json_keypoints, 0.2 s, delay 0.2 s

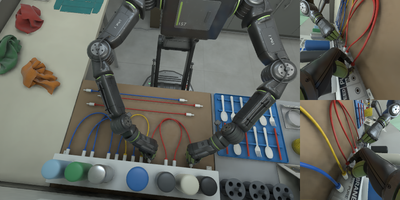R 665 -144 39, 61 6 -79, -12 99 -1, 0, tips 15 41 122, 17 64 127, 7 45 63, -10 43 56, -21 37 54. L 668 51 40, 62 -4 -78, 5 100 -1, 0, tips 16 -37 123, 16 -60 126, 7 -44 67, -9 -40 59, -21 -37 54. Base. Camera 724 -156 810, -40 -1 -92, -9 100 3
{"right": {"points": [591.8, -151.7, 134.2, 666.3, -154.1, 39.6, 663.9, -134.3, 39.4], "thumb": [15.5, 40.6, 122.1], "index": [16.7, 63.6, 127.2], "middle": [6.6, 44.5, 62.7], "ring": [-10.1, 43.1, 56.2], "little": [-20.9, 37.4, 53.9]}, "left": {"points": [593.0, 55.8, 133.7, 668.1, 61.5, 39.7, 667.1, 41.5, 39.8], "thumb": [15.5, -37.3, 123.0], "index": [16.2, -60.3, 126.0], "middle": [6.6, -44.2, 66.6], "ring": [-9.5, -39.9, 58.8], "little": [-21.4, -37.4, 54.4]}, "base": [0.0, 0.0, 0.000]}

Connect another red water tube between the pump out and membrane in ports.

{"right": {"points": [609.9, -162.2, 135.4, 683.9, -157.4, 40.5, 679.7, -137.8, 40.3], "thumb": [19.3, 61.6, 112.4], "index": [18.9, 41.6, 119.7], "ring": [-10.6, 42.6, 55.5], "little": [-20.3, 37.4, 53.9]}, "left": {"points": [611.3, 66.4, 135.5, 687.1, 64.9, 41.9, 684.2, 45.1, 42.0], "thumb": [18.1, -61.5, 112.1], "index": [19.7, -35.0, 115.5], "ring": [-9.6, -40.0, 58.6], "little": [-21.1, -37.3, 54.4]}, "base": [-0.2, 0.0, 0.000]}
